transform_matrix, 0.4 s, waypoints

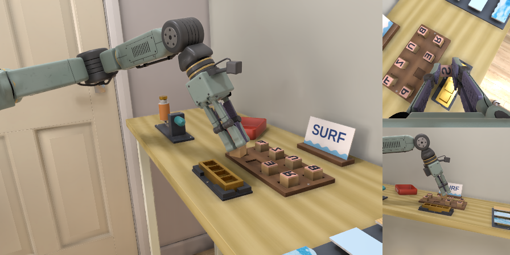R 677 -389 99, 13 -49 -86, -97 -25 -1, 25. Camera 247 -811 303, 57 77 -28, 79 -61 -7
matrix: 0.215 -0.968 0.133 0.677 -0.834 -0.253 -0.490 -0.389 0.508 -0.006 -0.861 0.099; gripper: 0.025

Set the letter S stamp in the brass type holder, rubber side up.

matrix: -0.212 -0.970 -0.123 0.637 -0.834 0.245 -0.494 -0.402 0.509 -0.002 -0.861 0.090; gripper: 0.015
